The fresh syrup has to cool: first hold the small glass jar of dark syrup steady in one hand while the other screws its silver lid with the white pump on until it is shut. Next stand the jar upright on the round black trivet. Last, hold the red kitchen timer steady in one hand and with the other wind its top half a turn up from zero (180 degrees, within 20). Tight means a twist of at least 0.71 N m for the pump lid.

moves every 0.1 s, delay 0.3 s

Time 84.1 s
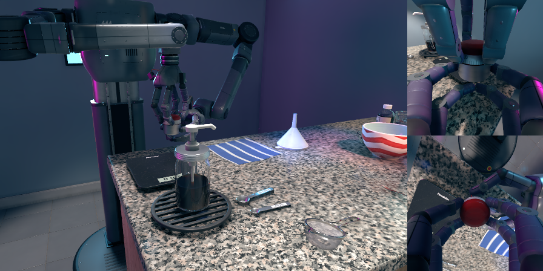C517 R470553482500600500550500586039t523471674i522529675m478529675r478470675e377490432 L471568484458516411410500543055t521535676i522461676m478493669r478508669e547482601

Ri503465485m503463484r503539483
Ri503465485m503463484r503539483
Ri503465485m503463484r503539483
Ri503465485m503463484r503539483
Ri503465485m503463484r503539483
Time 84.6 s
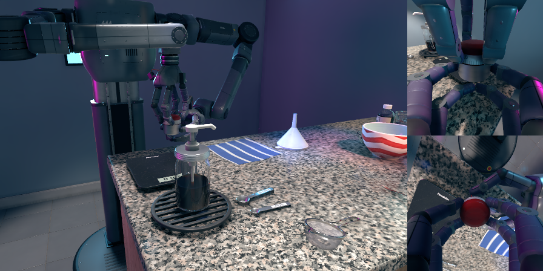C517 R470553482500600500550500586039t523471674i522529675m478529675r478470675e377490432 L471568484458516411410500543055t521535676i522461676m478493669r478508669e547482601

Ri503465485m503463484r503539483
Ri503465485m503463483r503539482
Ri503465485m503463483r503539482
Ri503465485m503463484r503539483
Ri503465485m503463484r503539483 Li499537488
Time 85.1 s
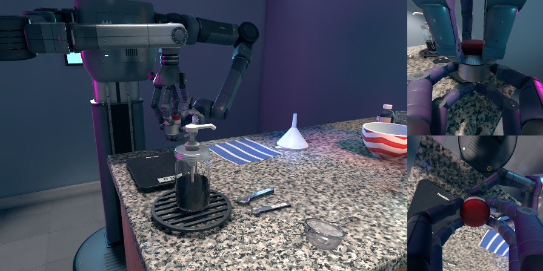C517 R470553482500600500550500586039t523471674i522529675m478529675r478470675e377490432 L471568484458516411410500543055t521535676i522461676m478493669r478508669e547482601

Ri503465485m503463484r503539483 Lt501486497i499523495m500502499r500498499
Ri503465485m503463484r503539483 L500500501t500498500i500504500m500501500r500499500
Ri503465485m503463484r503539483 Lt500501500i500499500m500499500r500501500
Ri503465485m503463483r503539482 L500500502t500502500i500498500m500498500r500502500
R500499500i503465485m503463483r503539482 L503500508t500503499i500497499m500496500r500504500
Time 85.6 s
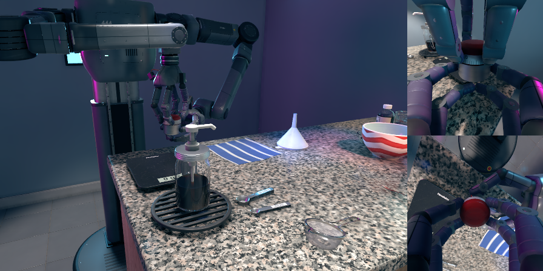C517 R470553482500600500550500586039t523471674i522529675m478529675r478470675e377490432 L471568484458516411410500543056t522536676i522460676m478492669r478508669e547482601

Ri503465485m503463484r503539483 L510499522t500506500i500495500m500489502r500511502
Ri503465485m503463484r503539483 L515498534t500514500i500486499m500469505r500530505
Ri503465485m503463484r503539483 L517496539t500520500i500480500m500460506r500539506
R494501500i503465485m503463483r503539482 L517492540t500514500i500486500m500466505r500533505
R480507497i503465485m503463483r503539482 L517488539t500505500i500495500m500480502r500520502
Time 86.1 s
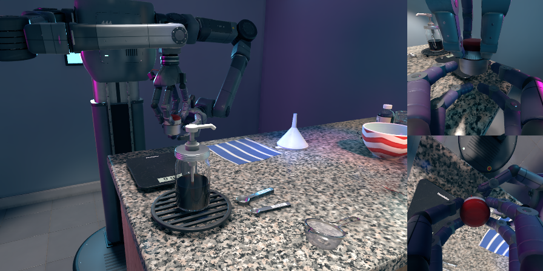C517 R470554482500600500550500586039t523471674i522529675m478529675r478470675e377490432 L474567491458516411409500542066t522541676i522455676m478485670r478515670e546479605

R468513495i503465485m503463484r503539483 L515488532i500503500m500491500r500509500e479470522
R463514494t498523492i503465485m503463484r503539483 L507493517i500505500r500504500e488484512
R463514494i503465485m503463484r503539483 Le497497503
R465515494i504465485m503463483r503539482 Lm500499500
R469515495i504465485m503463483r503539482 Lr500501500
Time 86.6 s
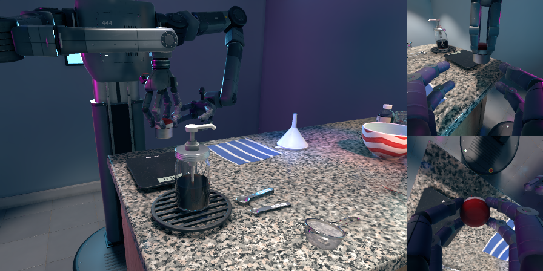C517 R459558481501600499550500586039t522471674i522529675m478529675r478470675e365491431 L483562510458516411409501542094t522556676i522442676m478446676r478554676e534462621

R476516496i503465485m503463483r503539482
R483517498i503465485m503463483r503539482
R492517499i503465485m503463483r503539482
R499515500i503465485m503463483r503539482 L500500500
R501511499i503465485m503463483r503539482
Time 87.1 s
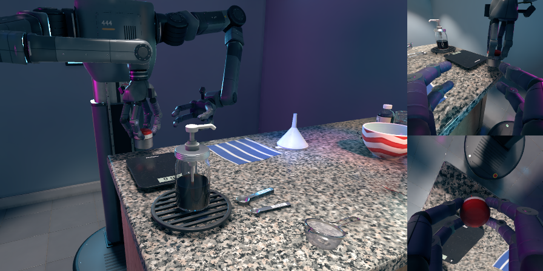C517 R444567478501600500550500586039t522470675i522529675m478529675r478470675e348494432 L483563510458516411410500543092t522556676i522444676m478445676r478555676e534462621

R500506500i503465485m503463483r503539482
R499502500i503465485m503463483r503539482
R499502500t500514496i502478493m502477492r502525492
R499501500t500502499i500496499m500496499r500505499
R500500500t500499500i500501500m500501500r500499500
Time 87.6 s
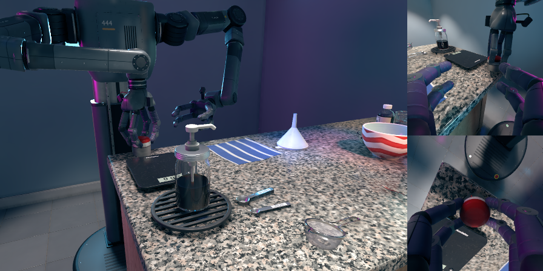C517 R444572478500600500550500586039t522470675i522529674m478529674r478470675e348496433 L483563510458516411410500543092t522556676i522444676m478445676r478555676e534462621

R499498501t500498500i500502500m500502500r500498500
R499491501t500497500i500503500m500503500r500497500
R500478500t500494500i500507500m500506500r500494500e500487497
R500465500t500483500i500518500m500517500r500484500
R500456500t500484501i500517501m500516501
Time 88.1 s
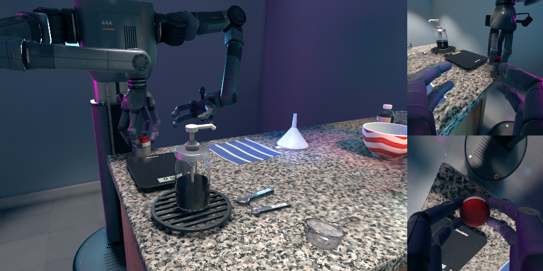C517 R443571478500600500550500586044t522468675i522531675m478532675r478467675e348496433 L483563510458516411410500543092t522556676i522444676m478445676r478555676e534462621

R500451500t500489501i500512501
R500448500
R500456500
R500477500r500499501
hold
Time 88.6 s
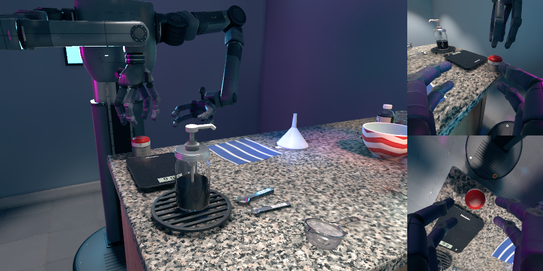C517 R443547478501600499550500586080t522450676i522549676m478549676r478451675e348485431 L483563510458516411410500543092t522556676i522444676m478445676r478555676e534462621

hold
hold
hold
hold
hold
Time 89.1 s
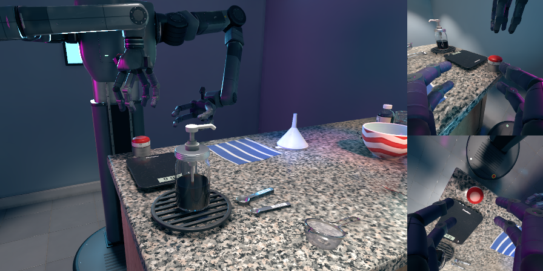C517 R443541478500600500550500586080t522450676i522549676m478549676r478450676e349483431 L483563510458516411410500543092t522556676i522444676m478445676r478555676e534462621

hold
hold
hold
hold
hold
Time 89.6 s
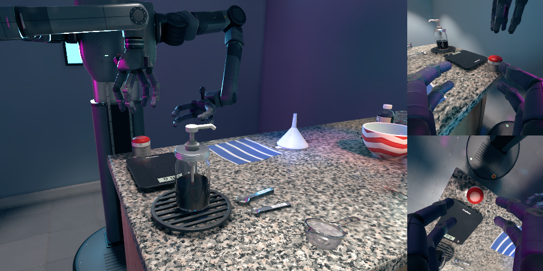C517 R443541478500600500550500586080t522450676i522549676m478549676r478450676e349483431 L483563510458516411410500543092t522556676i522444676m478445676r478555676e534462621

hold
hold
hold
hold
hold
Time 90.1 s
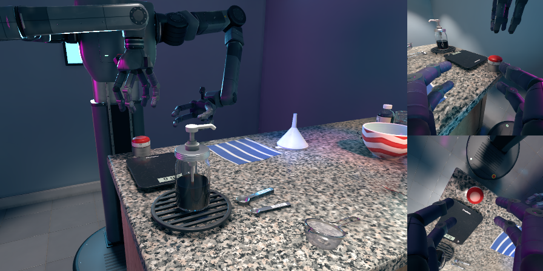C517 R443541478500600500550500586080t522450676i522549676m478549676r478450676e349483431 L483563510458516411410500543092t522556676i522444676m478445676r478555676e534462621

hold
hold
hold
hold
hold
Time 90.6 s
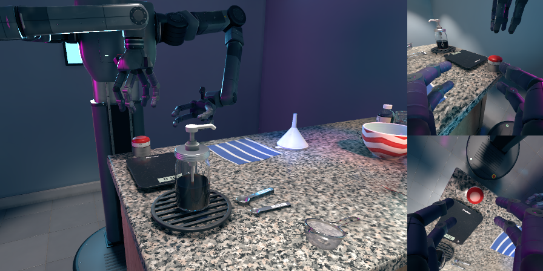C517 R443541478500600500550500586080t522450676i522549676m478549676r478450676e349483431 L483563510458516411410500543092t522556676i522444676m478445676r478555676e534462621

hold
hold
hold
hold
hold
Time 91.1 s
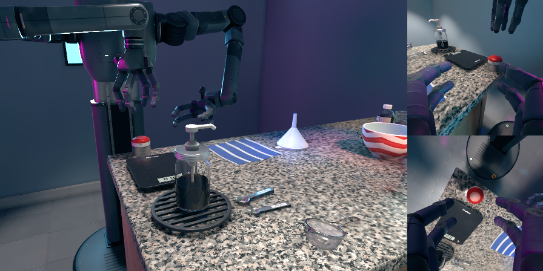C517 R443541478500600500550500586080t522450676i522549676m478549676r478450676e349483431 L483563510458516411410500543092t522556676i522444676m478445676r478555676e534462621

hold
hold
hold
hold
hold
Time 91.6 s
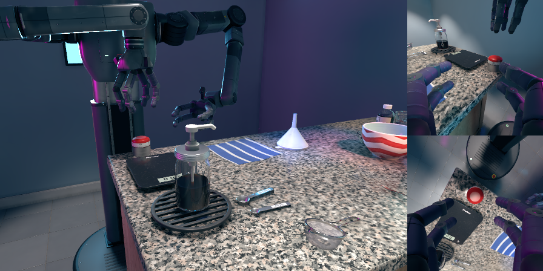C517 R443541478500600500550500586080t522450676i522549676m478549676r478450676e349483431 L483563510458516411410500543092t522556676i522444676m478445676r478555676e534462621

hold
hold
hold
hold
hold
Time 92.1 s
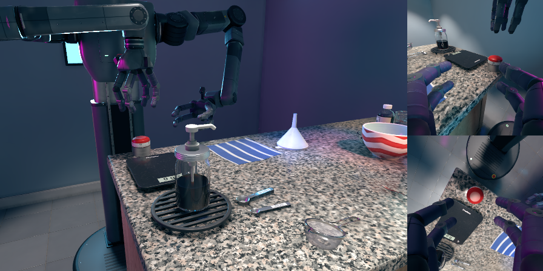C517 R443541478500600500550500586080t522450676i522549676m478549676r478450676e349483431 L483563510458516411410500543092t522556676i522444676m478445676r478555676e534462621

done
